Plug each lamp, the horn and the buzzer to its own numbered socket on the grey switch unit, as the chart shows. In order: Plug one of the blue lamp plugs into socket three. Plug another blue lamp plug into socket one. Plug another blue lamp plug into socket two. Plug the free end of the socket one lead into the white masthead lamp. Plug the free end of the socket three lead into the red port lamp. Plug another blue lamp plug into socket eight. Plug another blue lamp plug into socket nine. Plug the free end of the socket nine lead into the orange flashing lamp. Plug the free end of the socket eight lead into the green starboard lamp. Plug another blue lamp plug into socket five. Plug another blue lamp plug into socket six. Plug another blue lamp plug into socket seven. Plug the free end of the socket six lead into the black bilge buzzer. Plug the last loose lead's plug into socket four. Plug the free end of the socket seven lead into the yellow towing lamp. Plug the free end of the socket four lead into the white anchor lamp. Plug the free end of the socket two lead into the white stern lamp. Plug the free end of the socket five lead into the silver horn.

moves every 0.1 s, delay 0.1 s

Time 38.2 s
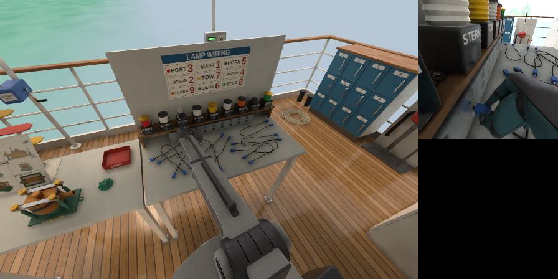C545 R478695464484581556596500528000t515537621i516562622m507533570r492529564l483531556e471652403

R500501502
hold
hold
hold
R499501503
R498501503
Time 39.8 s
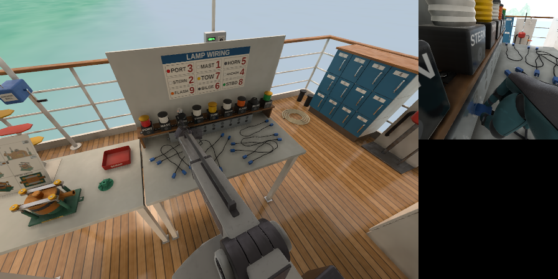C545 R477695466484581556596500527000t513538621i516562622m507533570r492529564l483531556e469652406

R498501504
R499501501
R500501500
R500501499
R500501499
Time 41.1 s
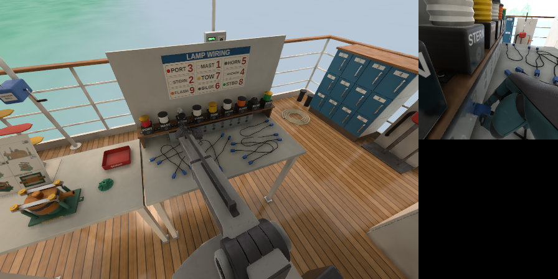C545 R477695465484581557596500528000t514536621i516564622m507533570r492529564l483531556e470652404

R500487488500499500500t501499499i500501500r500500499
R495481479500491500500t501495500i500504500m500500501r500500501l500500501
R489478474500482500500t500489501i499509500m500502505r500501505l499500505
R485479473501474501500t500490501i499507500m500501510r500501506
R481483476501470501500i500504500m499502512l500501509
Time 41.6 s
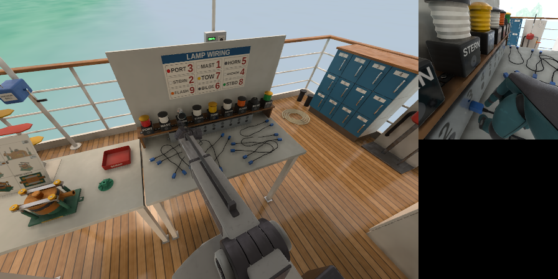C545 R475687457477581554592500540004t515532621i515568623m507533571r492529566l483531557e473645394

R480488478501468501500i500499500m499501507r499502508l500501507
R479491480500466501500m499502504r499501503
R479493482500466502500m500501503r499501503
R479494484501466502500m500501503r500501503l500501502
R479495484501466502500m500501503r500501503l500501502
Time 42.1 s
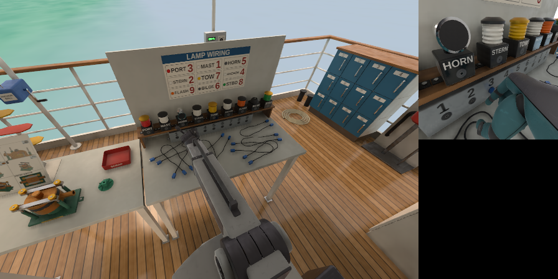C545 R463681444449580532554500584013t514525622i515571623m506535583r491531575l482532566e485640380

R479497484500466502500m500501502l500501502
R478499485500466502500m500501502l500500503
R476500485500466502500
R474502483499466502500m500500501l500500501
R473504482499466502500l500500501
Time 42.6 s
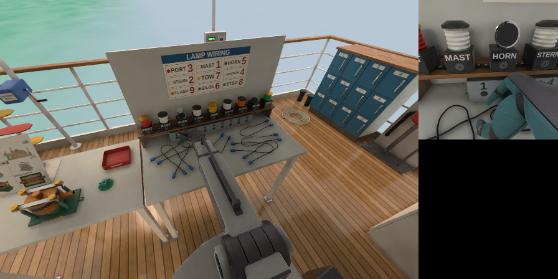C545 R450680434438579498496500600014t514525622i515570623m506537586r491532578l482532570e493639384

R472507482499466502500
R471510481499468502500
R473512482498475502500
R477513484498483502500
R483512488499491501500
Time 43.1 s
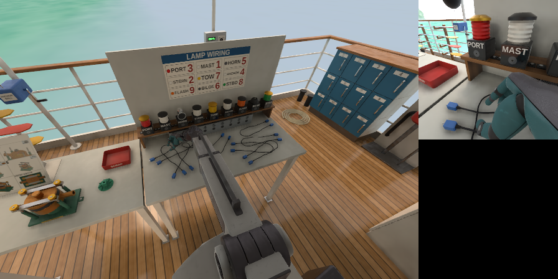C545 R436684422447577465444500583014t514525622i515570623m506536587r491532578l482532570e489644395

R490510492
R496505497
hold
hold
R493507495
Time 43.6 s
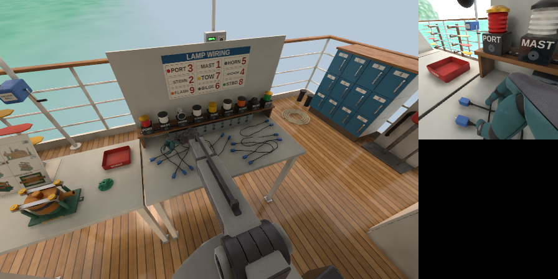C545 R431687418450577460438500578014t514525622i515570623m506536587r491532578l482532570e485647395

R486515488
R481521484500499500500
R480524484
R483524486
R489521491
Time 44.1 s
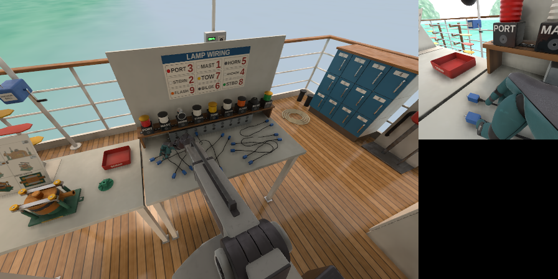C545 R424696412450577460437500578014t514525622i515570623m506536587r491532578l482532570e479654390

R495515495
R499509499
hold
R500501501
hold
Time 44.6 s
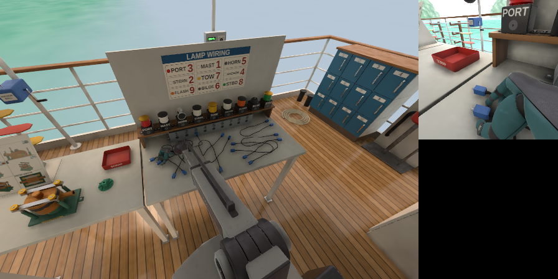C545 R421703409450577460437500578014t514525622i515570623m506536587r491532578l482532570e476660388

hold
Rt501501500i500499500
Rt500504500i500496500
hold
Rt500504501i500496500
Rt500504500i500495499
Rt500504500i501495499
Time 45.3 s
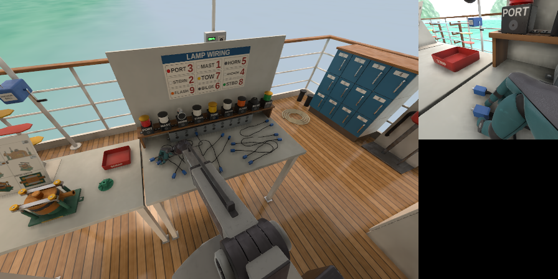C545 R421703409450577460437500578008t515529622i515566623m506536587r491532578l482532570e476660388

Rt500505500
Rt500504500i500501500
Rt500504500i499503501
Rt500499500
hold
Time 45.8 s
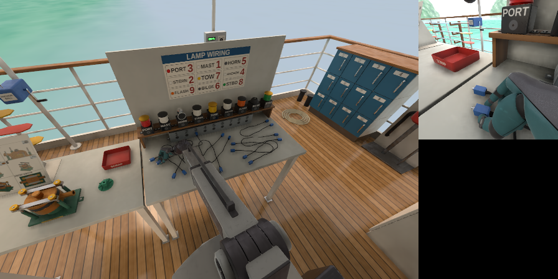C545 R421703409450577460437500578002t515534622i515565622m506536587r491532578l482532570e476660388

Rt500498500i500497500
Ri501496500
Ri501495499
Ri501495499
Ri500499500
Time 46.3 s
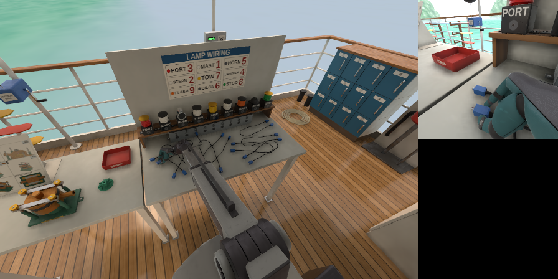C545 R421703409450577460437500578002t515532622i516561622m506536587r491532578l482532570e476660388

Rt502516495i502488497m500499498r500499498l501500499
Rt504530486i504474490m500498496r500499496l501499496
Rt506538478i507463481m500498496l502499496
Rt506535479m500498496r500499496l502499496
R501499501t506535480i506462480m500498496r500499496l502500496
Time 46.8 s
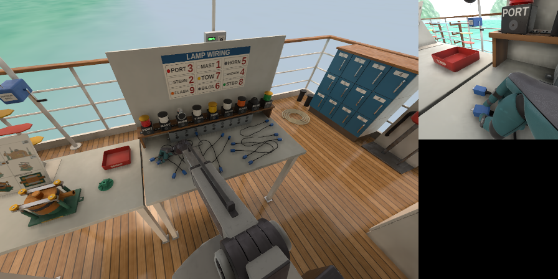C545 R421703409450577460437500578000t514536621i517560622m506535583r492531575l483531566e476660388

R501492502t507535480m500499496r500499496l501499496
R503483503500501500500m501499496r500499496l501499496
R508475508500510500500m501499496r500499496l501499496
R513472512500520500500m500499496r500499496
R516475514500529500500m500499496r500499496
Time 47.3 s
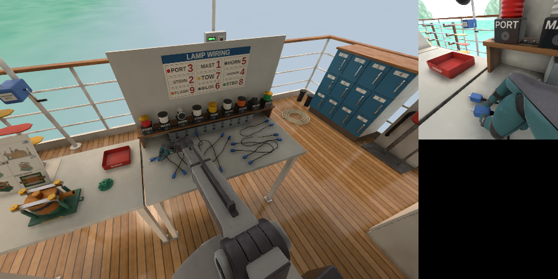C545 R423695411446577465445500584000t513536621i517560622m507533577r492529570l484530560e477654386

R518480516500534500500t508536479m500499496r500499496l500501499
R518486515500536499500
R518489515501536499500m500500497r500500496l500501499
R516492514501535500500
R515494512501533500500
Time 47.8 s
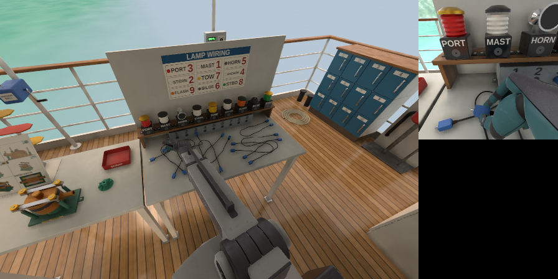C545 R432686420437577502504501600000t513536621i517560622m507532572r492528566l483531557e478645372

R516497512501534499500t509536479m500501498r500500497
R517500514501536499500
R518502515501537499500
R519505516501537499500
R518509518501537499500
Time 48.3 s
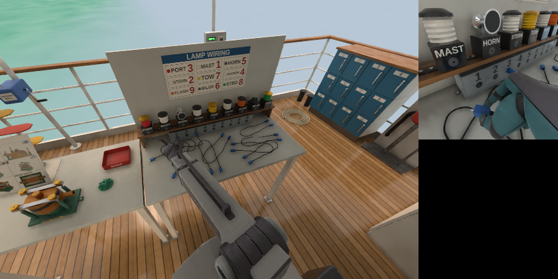C545 R442686428450577539562501578000t514536621i517560622m507533570r492528564l483531557e468644365

R515513521500536499500
R510515523500530499500
R505516524500522499500
R501513521500513499500
R499509516500506500500
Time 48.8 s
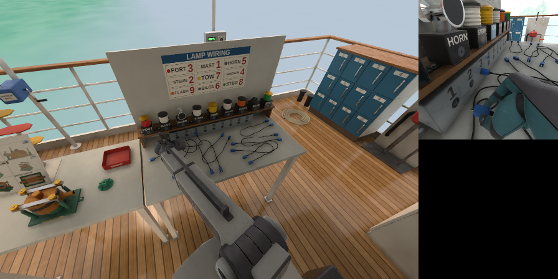C545 R448693440476577559593500537000t514536621i517560622m507533570r492528564l483531557e452650377

R499505509
hold
hold
R497501507501502500500
R494503513502505500500
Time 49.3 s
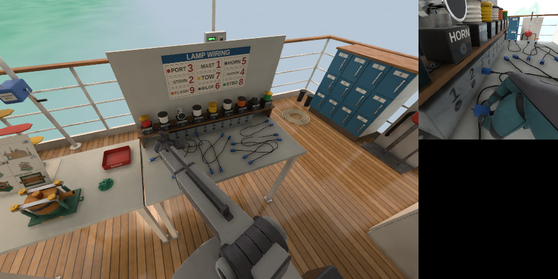C545 R448694443478577559594500534000t514536621i517560622m507533570r492528564l483531557e449653382

R493503513502507501500
R495502509503507501500
R498501505
hold
hold
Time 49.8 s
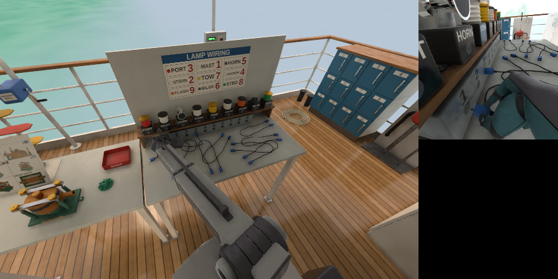C545 R445695448483575564597500526000t514536621i517560622m507533570r492528564l483531557e443655387

hold
R500500501
hold
R500499502499501500500t509536479
R500499503499502500500
R500500504
R500500505
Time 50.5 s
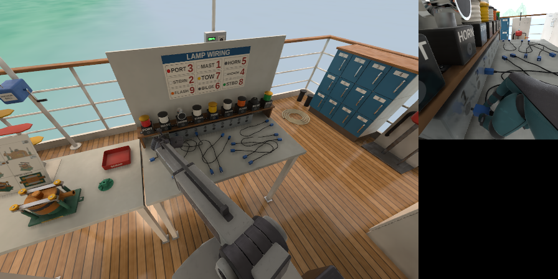C545 R445695449484575564597500524000t516536621i517560622m507533570r492528564l483531557e442655388

R499500505
R499500505
R499500504
R500499504
hold
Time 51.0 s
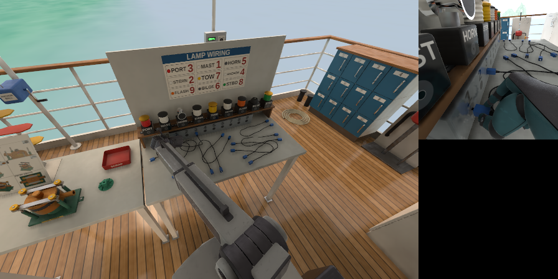C545 R444695451484575564597500524000t515535621i516560622m507533570r492528564l483531557e441655390

hold
hold
R499501503
R499501504
R498501505
R498500506
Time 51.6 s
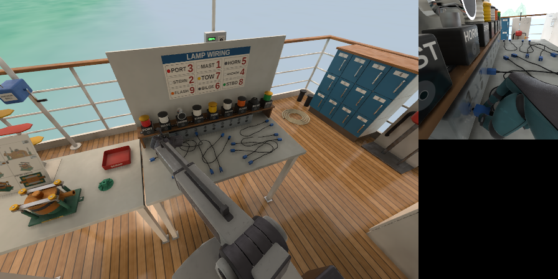C545 R444695451484575564597500524000t515536621i516560622m507533570r492528564l483531557e441655391

R498500507
R498501508
R497502508
R497502509
R497502510
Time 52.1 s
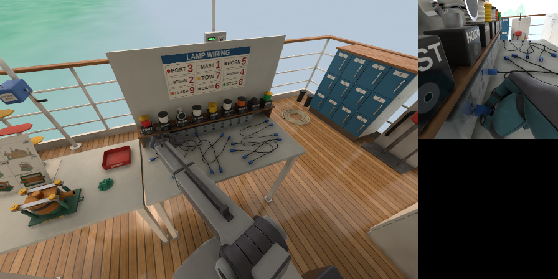C545 R443695452485575564597500524000t514536621i516560622m507533570r492528564l483531557e440655392

R497502510t507536479
hold
R498501506
R499501504
R499501501
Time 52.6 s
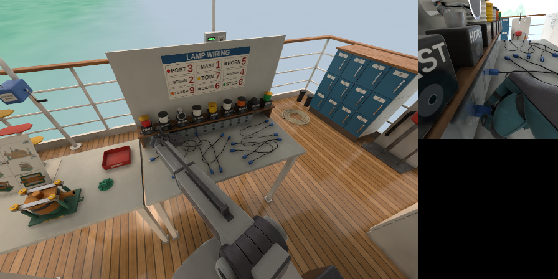C545 R443695454485575564597500524000t511537621i516560622m507533570r492528564l483531557e440655393

R500501499
R501501499
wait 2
Rt504520492i503480493r500500499
R500500501t499500500i499500500r500500501l501500500
Rt500499500i500501500r499500500l500500499
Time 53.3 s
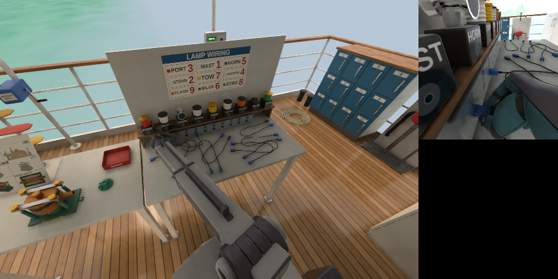C545 R444695452484575564597500524000t513536621i517561622m507533570r492528564l483531557e441655392

R500498499r500500499l499500500
R503493494t500500499i501500500r500500499l500500501
R506487487498499500500t500499500l500500501
R510480478491496498500t500495499i499504500m500500501r500500501l501500501
R513477473482493494500t501491500i498508500m500501508r499501505l500499505
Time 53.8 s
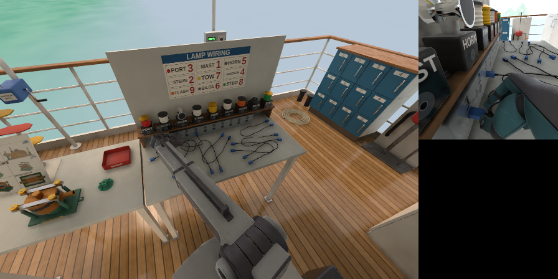C545 R445691448484577562597500525000t513534621i517562622m507533570r492528564l483531557e442652389

R515478473475490491500t502491501i499508501m500502509r499501506l500501509
R514483474470488489500m499502512r499503507l500501507
R513487476469487488500r500502507l500501504
R512489477469487486500m499502507r500502506l500500505
R511490477470487484500i499500500m500501503l500500505
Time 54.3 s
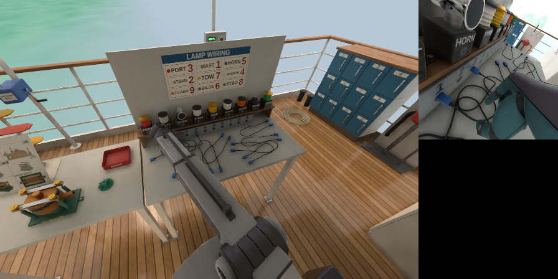C545 R453682432492598517590500545014t514524622i516571623m506535583r492531574l482531564e448634388

R510492477470487482500m500501503l500501506
R510494476471487481500
R510496474472487480500l500501502
R511499471474487479500
R512501470476487479500
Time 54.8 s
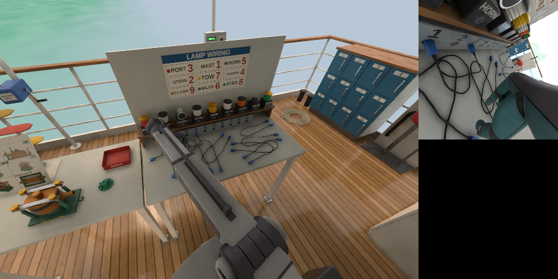C545 R459679417527591469576500565014t514524622i515571623m506536586r492532578l482532570e443630392

R512505470481490482500
R512510473487494487500
R509511482493497493500
R506511491
hold
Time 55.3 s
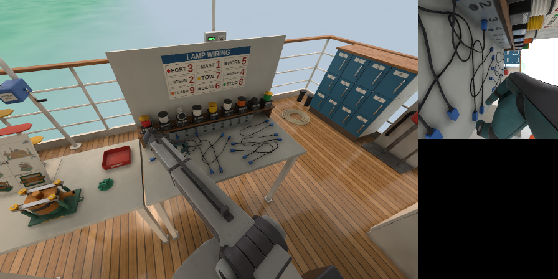C545 R466682403552572454566500575014t514524622i515571623m506536587r492532578l482532570e440640385

R501502500
hold
hold
R504511499
R508523497
R510532496
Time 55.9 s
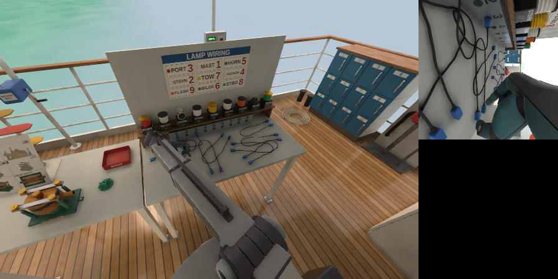C545 R467686402552572454566500575014t514524622i515571623m506536587r492532578l482532570e440643384

R510534496500501500500
R508532496
R505526497
R503517499
R502510500
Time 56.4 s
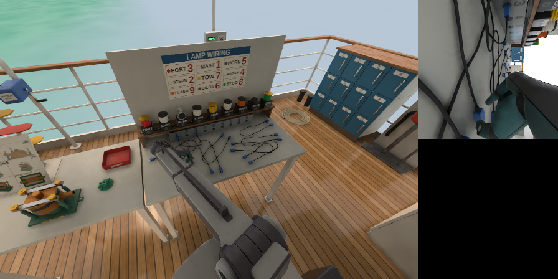C545 R471702400552572453567500574014t514524622i515571623m506536587r492532578l482532570e444657382

R501504501
hold
hold
Rt500502500i500495500
Rt501506500i501492499
hold
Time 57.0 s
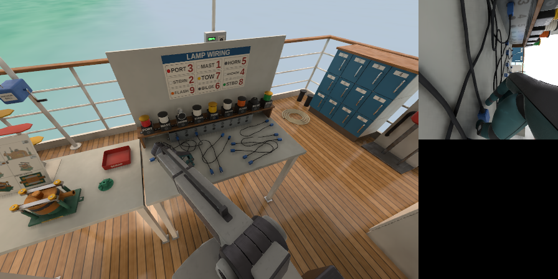C545 R471703400552572453567500574012t515525622i515568623m506536587r492532578l482532570e444659382

Rt500505500
Rt500505500i500499500
Rt500505500i500501500
Rt500505500
Rt500505500i500498500
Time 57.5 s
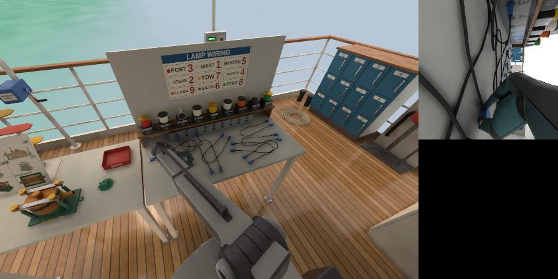C545 R471703400552572453567500574002t515533622i516563622m506536587r492532578l482532570e444659382

Rt500505500i501496499
Rt500501500i500499500
Rt501515494i502486497m500500498r500499498l500500499
Rt504528485i505471490m500498496r500499496l501499497
Rt506537477i508461481l502499496
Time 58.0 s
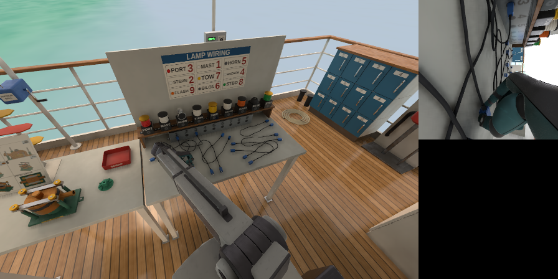C545 R471703400552572453567500574000t515536622i516562622m506536586r492531577l482532570e444659382

Ri507463482m500498496r500499496l502500496
R500499501t507539477i508463481m501498496r500499496l502500496
R500492502t506538477i508462481m501499496r500499496l501499496
R500485504500498500500m501499496r500499496l501499496
R498478508500490500500m500499496r500499496l501499496
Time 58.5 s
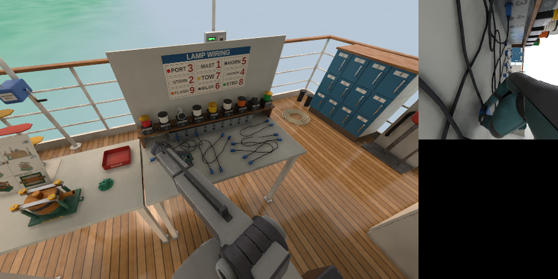C545 R471701400552572453567500574000t515536622i516560622m507533580r492530572l484530563e444658382

R496476512499480499500m500499496r500499496
R496479513499471498500m500499496r500499496l500500498
R496483513499466498500m500499496r500499496
R497486513499464498500
R497489513500464499500t507538477m500500497r500500496l500501499
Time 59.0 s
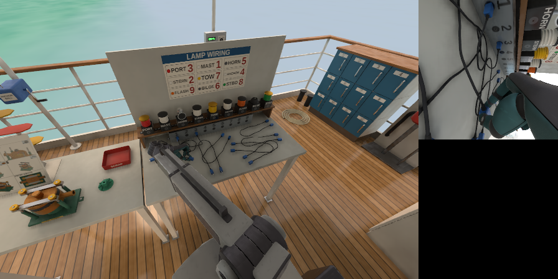C545 R469690407569570480528500596000t515536622i516560622m507532574r492528567l483530559e446649373

R498491512500464499500
R498492513501463498500
R498494514501463499500m500501498r500500497l501501500
R498496515501464499500
R499497517501464499500
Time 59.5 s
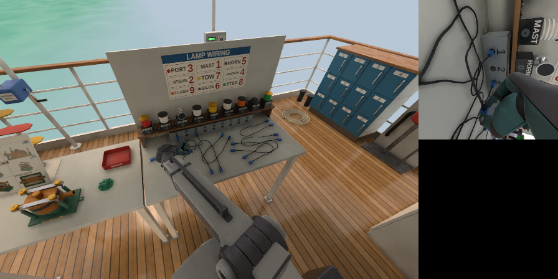C545 R468686416569568527463500593000t515536622i516560622m507532571r492528564l483531557e460644360

R498499519501464499500
R499500520501464500500
R500501520501465500500
R502500516501471500500
R503500512502477501500
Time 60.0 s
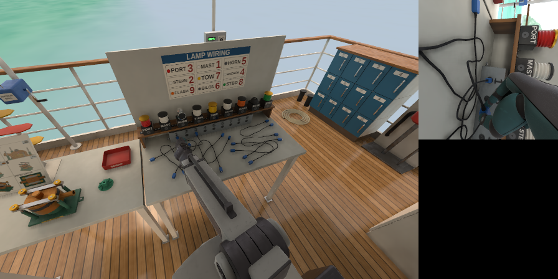C545 R466685427541565564415502553000t515536622i516560622m507533570r493528564l483531556e480644360

R504502509501480501500
R505503509501481501500
R505504508501480500500
R505504508501479500500
R504505508500478501500t508539476i508463481
